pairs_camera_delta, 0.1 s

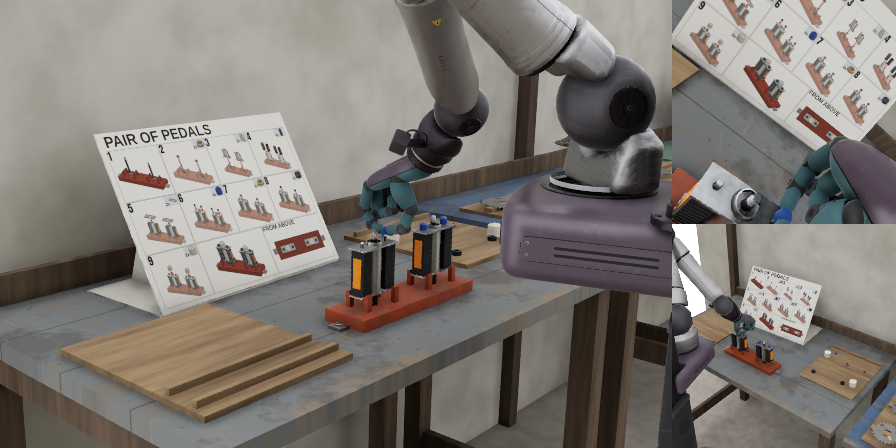R 76 18 1352, -2 96 28, -74 -20 64, 2, tips 18 34 106, 19 57 108, 6 45 62, -10 43 56, -22 42 51. Base. Camera 1261, 1 -97 -24

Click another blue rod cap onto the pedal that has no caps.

position x=-1 y=+4 z=+1 rotation rx=+0.2 ry=+0.0 rz=+0.0 grip=-2 thumb thumb_x=+0 thumb_y=+5 thumb_z=-1 index index_x=+1 index_y=-7 index_z=-4 middle middle_x=+0 middle_y=+0 middle_z=+0 ring ring_x=+0 ring_y=+0 ring_z=+0 little little_x=+1 little_y=-1 little_z=+1 | base forward=+0 left=+0 turn_left=+0.0
